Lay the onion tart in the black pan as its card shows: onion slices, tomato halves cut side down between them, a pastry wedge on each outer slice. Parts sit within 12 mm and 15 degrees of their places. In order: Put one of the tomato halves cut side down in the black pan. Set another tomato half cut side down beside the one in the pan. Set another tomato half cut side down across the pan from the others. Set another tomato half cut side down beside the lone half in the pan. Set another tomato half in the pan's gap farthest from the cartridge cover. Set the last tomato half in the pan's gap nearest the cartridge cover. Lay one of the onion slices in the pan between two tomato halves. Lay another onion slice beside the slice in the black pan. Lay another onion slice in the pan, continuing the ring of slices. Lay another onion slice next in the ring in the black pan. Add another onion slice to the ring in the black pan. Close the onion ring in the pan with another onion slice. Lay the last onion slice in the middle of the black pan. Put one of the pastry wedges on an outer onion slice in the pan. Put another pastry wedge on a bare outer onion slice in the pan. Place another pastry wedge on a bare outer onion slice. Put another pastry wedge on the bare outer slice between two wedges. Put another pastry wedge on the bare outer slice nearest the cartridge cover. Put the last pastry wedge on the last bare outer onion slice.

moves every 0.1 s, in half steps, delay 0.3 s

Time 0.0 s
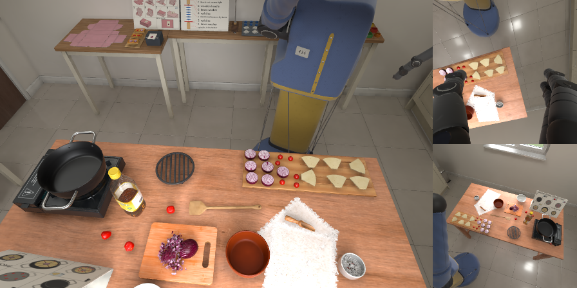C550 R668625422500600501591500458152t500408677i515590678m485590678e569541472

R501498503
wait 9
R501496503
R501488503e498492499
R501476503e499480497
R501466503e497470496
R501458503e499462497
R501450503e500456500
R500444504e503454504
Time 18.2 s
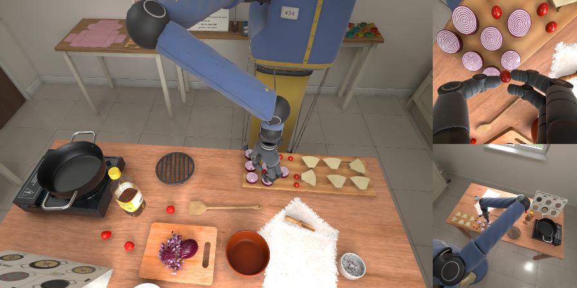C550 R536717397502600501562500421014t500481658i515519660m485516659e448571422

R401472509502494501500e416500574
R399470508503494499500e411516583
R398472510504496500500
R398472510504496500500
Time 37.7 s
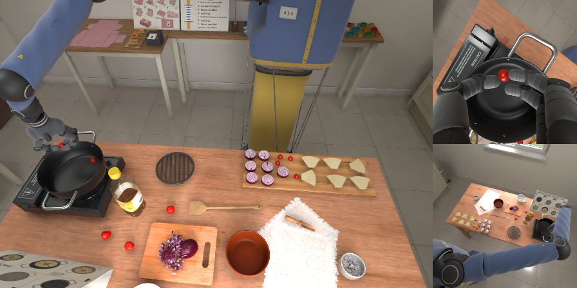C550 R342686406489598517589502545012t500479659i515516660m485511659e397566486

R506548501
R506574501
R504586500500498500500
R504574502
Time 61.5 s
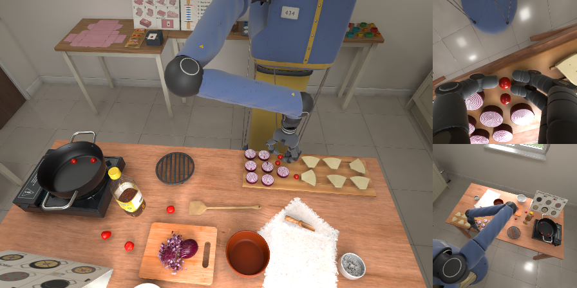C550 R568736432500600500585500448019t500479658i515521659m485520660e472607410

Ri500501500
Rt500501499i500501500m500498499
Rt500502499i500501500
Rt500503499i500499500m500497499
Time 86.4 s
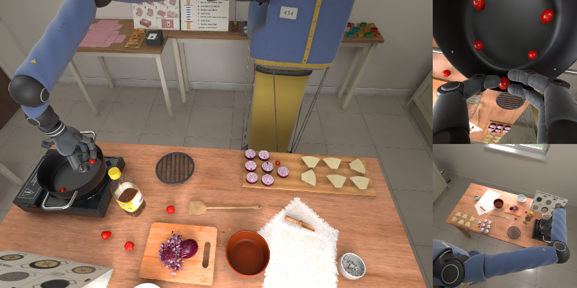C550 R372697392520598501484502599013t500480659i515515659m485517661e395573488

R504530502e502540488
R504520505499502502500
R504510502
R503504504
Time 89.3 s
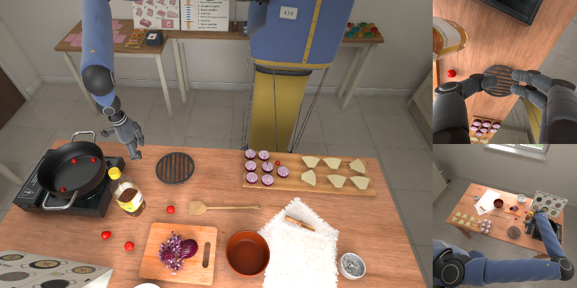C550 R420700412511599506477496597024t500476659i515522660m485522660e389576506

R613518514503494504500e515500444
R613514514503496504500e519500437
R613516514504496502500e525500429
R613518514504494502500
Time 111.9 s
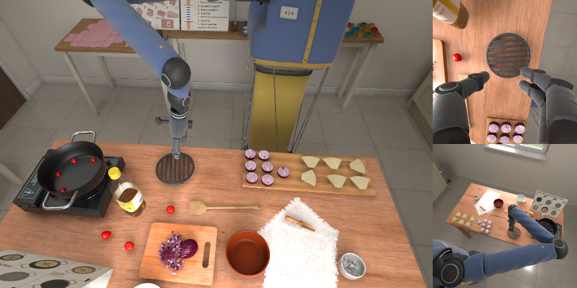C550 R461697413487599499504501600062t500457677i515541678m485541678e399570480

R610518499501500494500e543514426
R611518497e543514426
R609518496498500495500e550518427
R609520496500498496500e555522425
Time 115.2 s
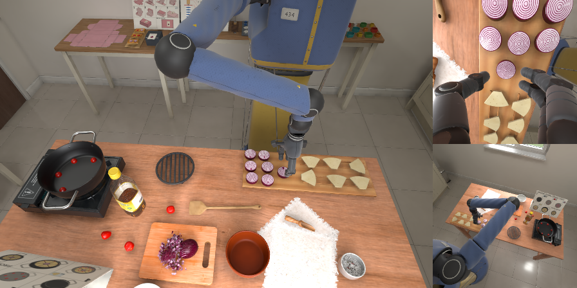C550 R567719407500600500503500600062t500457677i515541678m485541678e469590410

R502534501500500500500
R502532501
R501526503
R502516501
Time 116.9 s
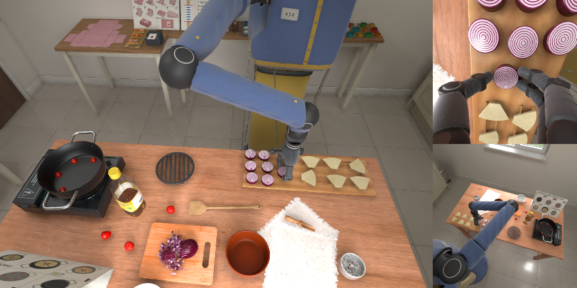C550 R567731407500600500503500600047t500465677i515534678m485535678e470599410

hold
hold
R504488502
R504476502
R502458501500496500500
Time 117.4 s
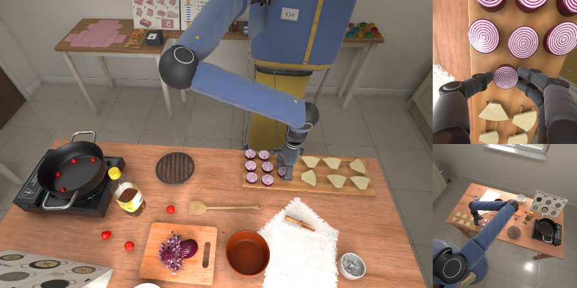C550 R567731407500600500503500600046t500466676i515534678m485535678e470599410

R495444502499494497500e477456508
R462440502499492497500
R427446501498490499500
R404454500498490499500
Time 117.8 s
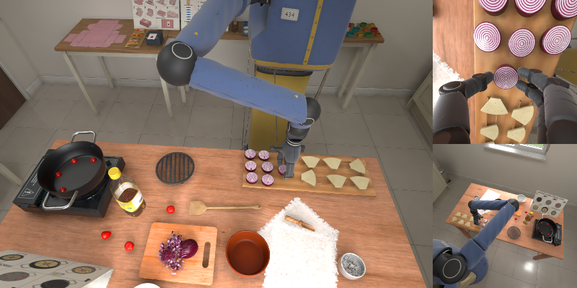C550 R567723407501600500500500600046t500466676i515534678m485535678e468593411

R397460500499488497500
R397466500499488497500e396466573
R401468498498488499500
R401468498498486499500
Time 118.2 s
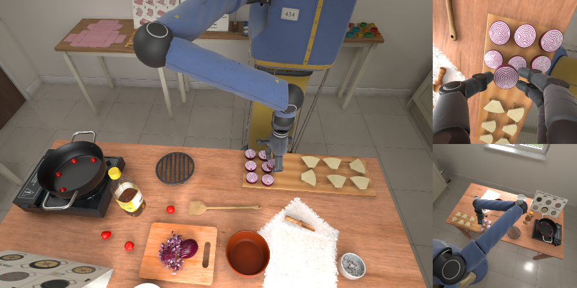C550 R548713407503600498492502600046t500466676i515534678m485535678e447585422

R398468499498486499500
R397470500498486499500
R399470501498486499500e418482594
R395470499498484499500e424480597
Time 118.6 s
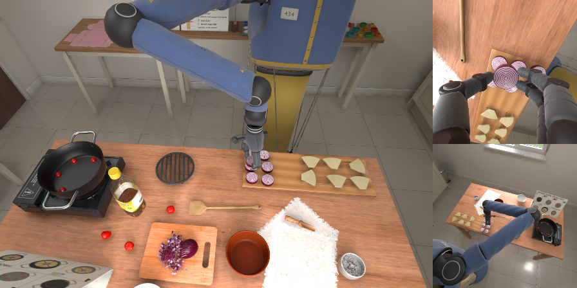C550 R525706406505600497482504598046t500466676i515534678m485535678e426578439

R400472500498484499500e427486599
R398470499496484498500e436490599
R398472499496484498500e444494597
R396472498496484498500e449496597
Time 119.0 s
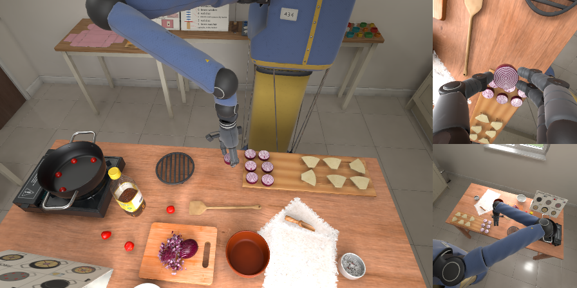C550 R502701405508600496471507595046t500466676i515534678m485535678e410574460

R397474500496484498500e454500596
R397472500496484498500e461502591
R397472500496484498500e465504588
R398474499496484500500e474502577
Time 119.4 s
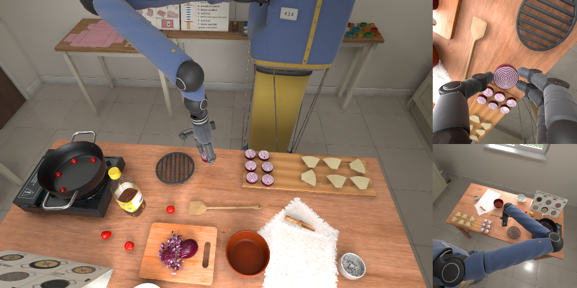C550 R479695404511599494459510591046t500466676i515534678m485535678e398573481

R396474498496484500500
R399474497496484500500
R397474496496482500500
R395476495496482500500
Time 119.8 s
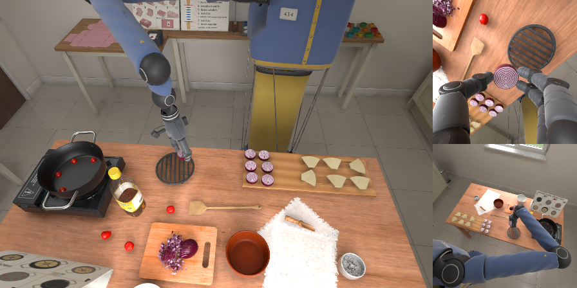C550 R456690403514599492448514584046t500466676i515534678m485535678e391573499

R398478494496484498500e490500543
R396478493496486500500e493496533
R397478491496486500500
R398480490496486500500
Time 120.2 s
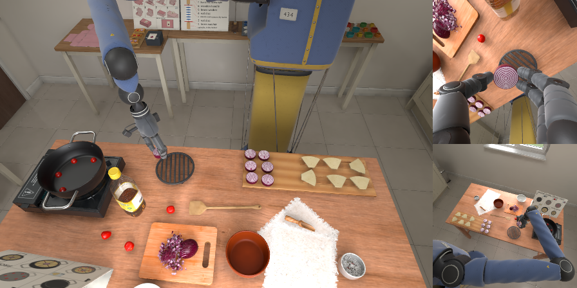C550 R433685401517598491438518576046t500466676i515534678m485535678e388575511

R397482489496486500500
R396482486495486502500
R400484483495486502500e504494480
R399488481496486500500e507490467
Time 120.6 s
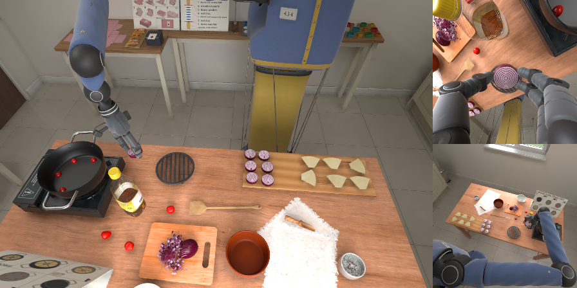C550 R409682398520597489430522568046t500466676i515534678m485535678e387575515

R399490476496488500500e509490459
R402496471495490502500e513494443
R406500467496490503500e517492432
R420506467496490503500
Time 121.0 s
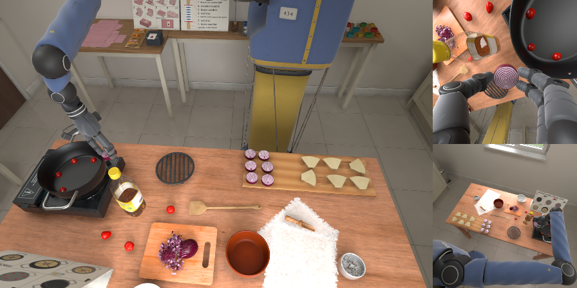C550 R387680393522597488424525560046t500466676i515534678m485535678e389573510

R439508469496490503500
R461508476496492503500
R479504484496494503500
R492500493
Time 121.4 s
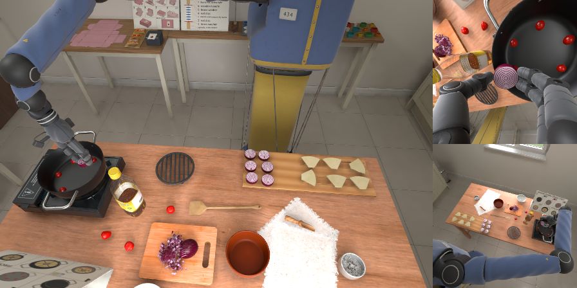C550 R368682386524596487419527553046t500466676i515534678m485535678e392572497

hold
R504496502499500502500
hold
hold
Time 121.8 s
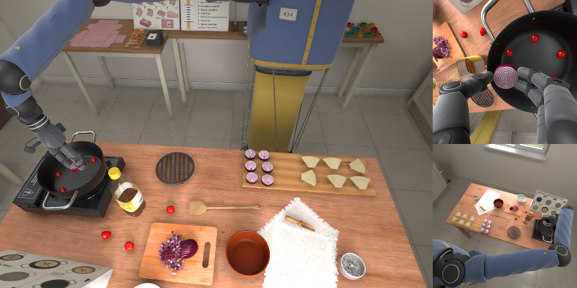C550 R365683383524596486418527550046t500466676i515534678m485535678e393572493

hold
R505496503
hold
hold
R505496503
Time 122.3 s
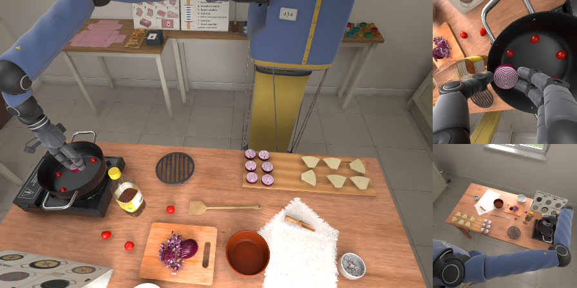C550 R365683383523596486418527550046t500466676i515534678m485535678e393572493

hold
hold
R504520502
R502544501499500497500
R502562501
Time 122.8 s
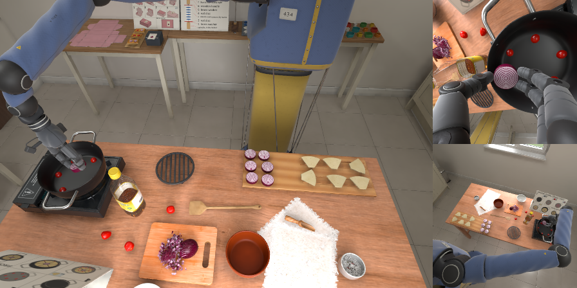C550 R365683383523596486418527550046t500466676i515534678m485535678e393572494

R502568501
R503562504
R504548505
R503530504
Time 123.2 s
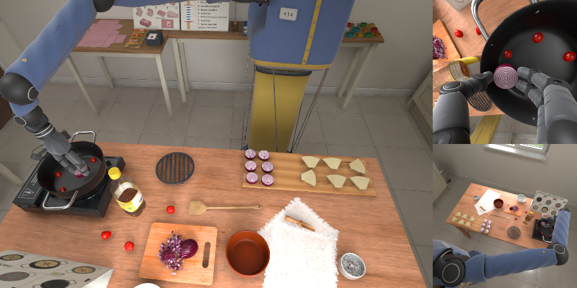C550 R365696383525596486418528550046t500466676i515534678m485535678e394578490

R504518502
R504510502
R504506502
hold
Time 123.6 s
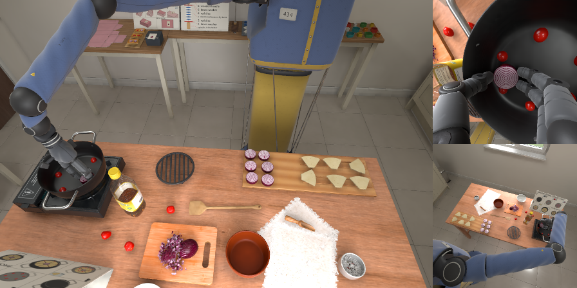C550 R365704383525596486418528550046t500466676i515534678m485535678e394582489

hold
R504498502t500503500
R504494502t500501500i500499500m500499500
Rt500499500i500501500m500501500
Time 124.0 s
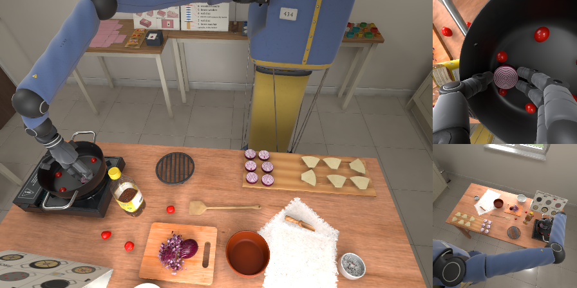C550 R365705383524596486418528550046t500465676i515534677m485534677e394582489

Rt500498500i500502500m500502500
R503490504t500498500i500503500m500503500
R503482504
R503462506t500499500
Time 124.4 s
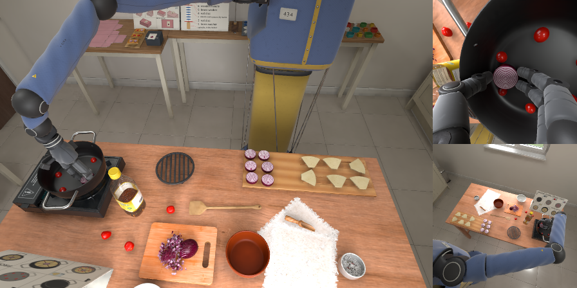C550 R365705383524596486418528550049t500463676i515534677m485535677e394582489

R503440511t500498500i500501500
R508416518i500501500
R520406527502502501500
R548418540504504502500m500501500e488468551
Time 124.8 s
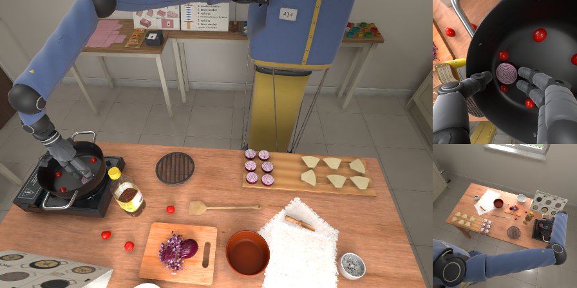C550 R365698384524596485418528550052t500462676i515537677m485537677e393579492

R577444551
R594466557504504500500
R599480557506504501500
R600492551506504501500
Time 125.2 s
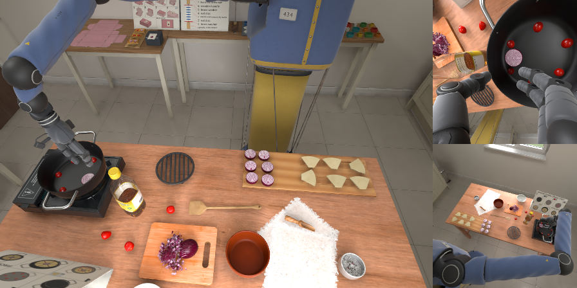C550 R374682391522596485418527552054t500461676i515537677m485537677e389573507

R606502545504504500500
R607508538504504500500e495508529
R608514537504506500500
R608518532505506503500
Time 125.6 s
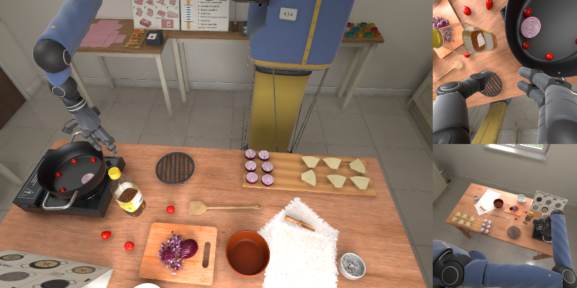C550 R395680402520597487420523555054t500461676i515537677m485538677e386576521

R611520531505506503500
R611520527504506502500
R609524526504506502500e502496485
R607524525504506502500
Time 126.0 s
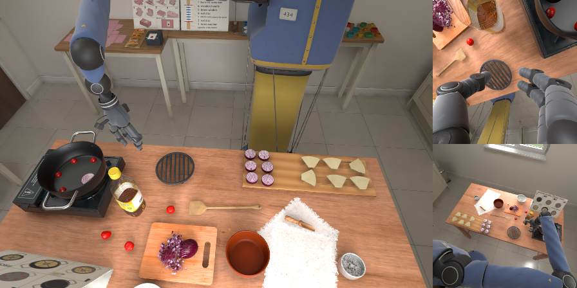C550 R418684410516598490422519560054t500461676i515537677m485538677e386577524

R608524523504506502500
R608524523504506502500
R608526523504506502500
R607528522504506502500
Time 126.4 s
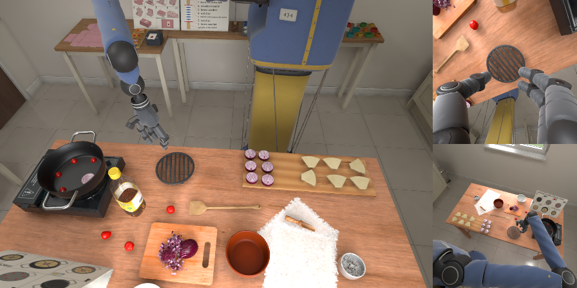C550 R441690415513599492425515564054t500461676i515537677m485538677e387576518

R607526520504506502500e516494429
R609526521504506502500e522490419
R607528520503506504500
R607530520503506504500
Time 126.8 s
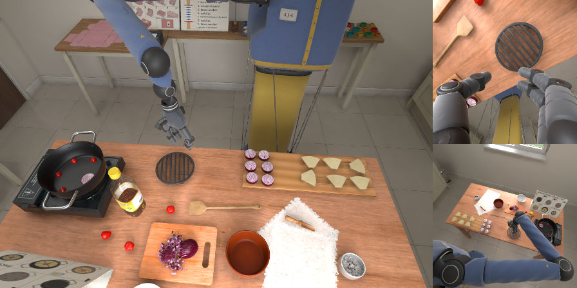C550 R464696420510599494428511568054t500461676i515537677m485538677e390575503

R607528520504506502500
R606528519504504502500e543508401
R606528519503504504500e552508394
R608528519503506504500e561516390
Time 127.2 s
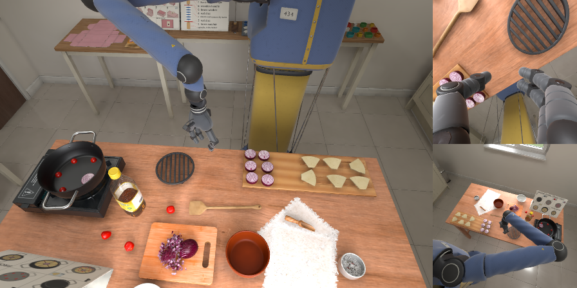C550 R487703425506600496431507572054t500461676i515537677m485538677e398575481

R608530519e568520394
R607530518502504501500e572524398
R604528519501504503500
R589524517501504503500
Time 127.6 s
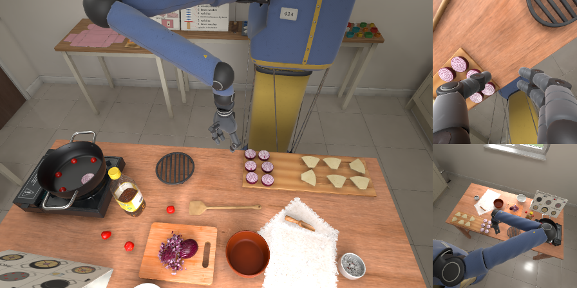C550 R509710429503600498433504574054t500461676i515537677m485538677e413578455

R572520515502504501500
R552514510502504501500
R533508507502504501500
R518502505
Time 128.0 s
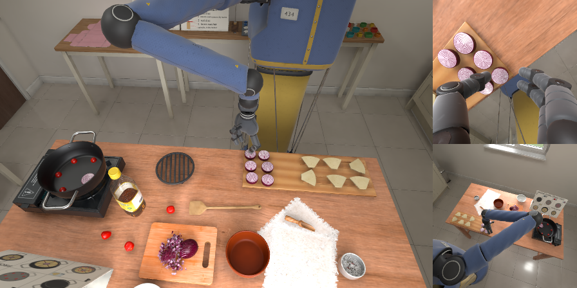C550 R528716432501600499436501576054t500461676i515537677m485538677e430584435

R507498504500500500500
hold
hold
hold
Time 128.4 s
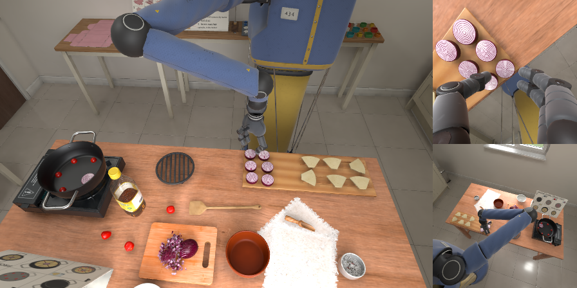C550 R533717433501600500437500578054t500461676i515537677m485538677e435585431

hold
hold
R502498501
hold
R502498501
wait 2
R502516501499500502500t500496500i500504500m500504500
R502534501e502522496
R502542501i500504501m500503501
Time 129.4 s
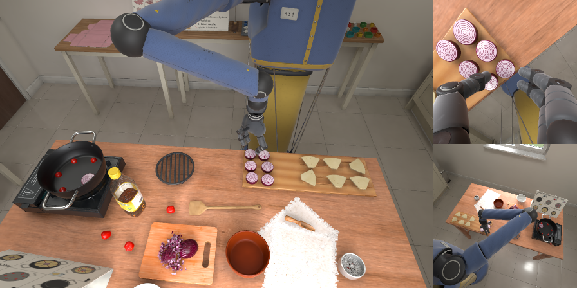C550 R532717433501600500437500577054t500461676i515537677m485538677e435585431

R502540501
R501534503
R501526503
R503516504
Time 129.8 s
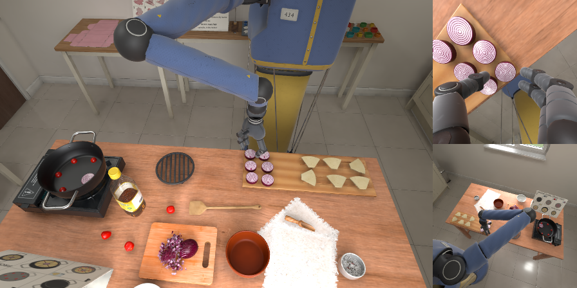C550 R532725433500600500437500578062t500457676i515541678m485541678e437591430

R504508502
hold
R502500501
hold
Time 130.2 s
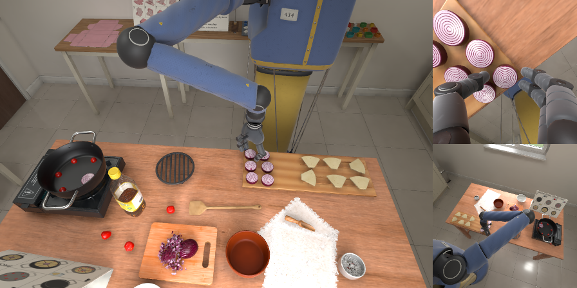C550 R532730433500600500437500578062t500457676i515542678m485542678e437595430

hold
hold
Rt500508500i500491500m500491500
Rt500501500i500498500m500498500
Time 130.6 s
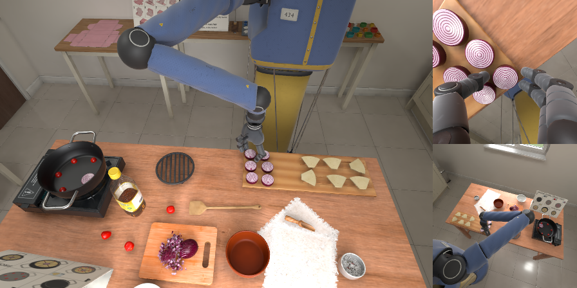C550 R532731433500600500437500577062t500457676i515542678m485542678e437595430

Rt500505499i500496499m500496499
Rt500505500i500494500m500494500
Rt500504500i500495500m500495500
Rt500500501i500495500m500495500
Rt500502499i500499499m500498499
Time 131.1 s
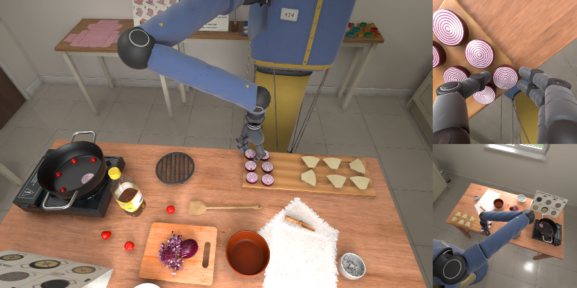C550 R532731433500600500437500577050t500463676i515536678m485536678e437595430

R504498502t500505499i500498499m500497499
hold
Rt500505499m500496499
Rt500505499i500497499
hold
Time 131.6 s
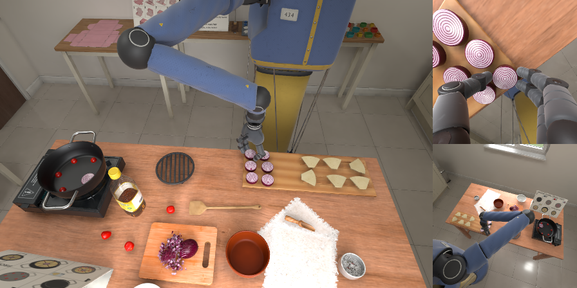C550 R532731433500600500437500577047t500464676i515533678m485534678e437595430

Ri500497500
R502492501
R502484501
R504468502
R504450502499502502500
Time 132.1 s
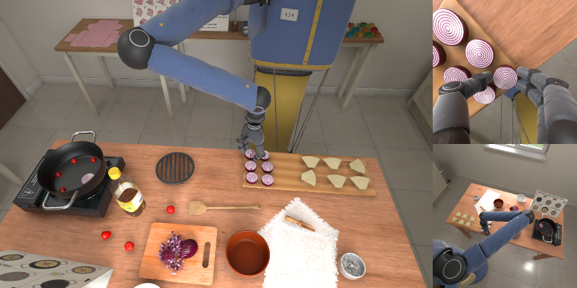C550 R532731433500600500437500577046t500465676i515533678m485534678e437595430

R483440498497506501500e472452521
R446440491497506501500e438448555
R416446486498506499500e414454585
R405456482498506499500e409464598
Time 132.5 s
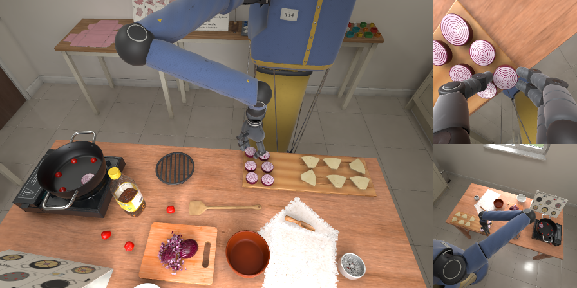C550 R532723433500600499438501578046t500465676i515533678m485534678e434588431

R404464484498506499500e417472600
R406462480497506501500e424472600
R403466481497508501500e428482606
R403466481497508501500e435482606
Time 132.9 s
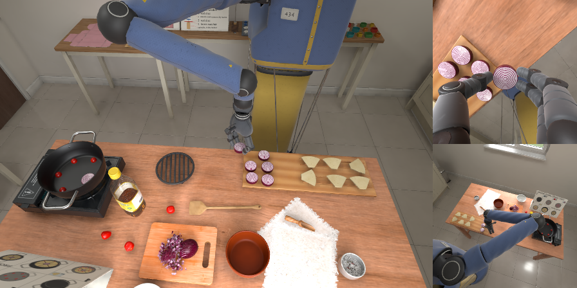C550 R514713429500600497441502581046t500465676i515533678m485534678e416579451

R402466483497508501500
R402468483497510501500
R400470482496510500500
R401468480496510500500e459498599
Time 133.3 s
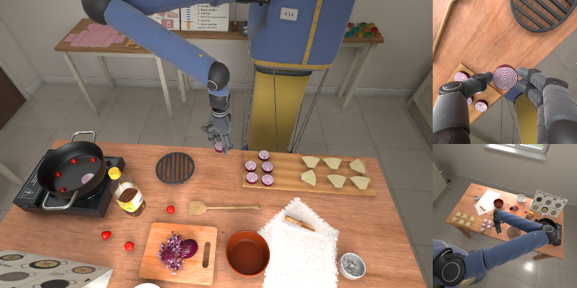C550 R492706424501600495446505584046t500465676i515533678m485534678e402574473

R401468480496510500500e470498588
R403470481496508503500e474502580
R402470483496510503500e478506577
R403470481496510500500e480508573
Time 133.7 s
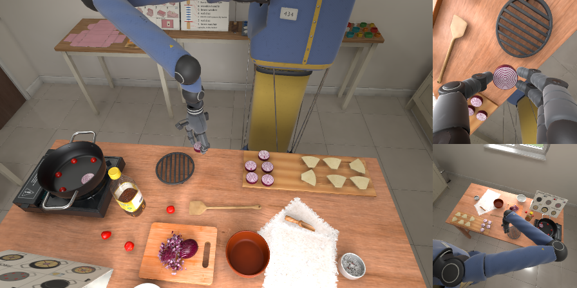C550 R470699419502600492452508588046t500465676i515533678m485534678e393574494

R403470481496510500500e482510570
R400470482496510500500e488508559
R403472481496510500500e491512550
R404472479496510500500e493506542
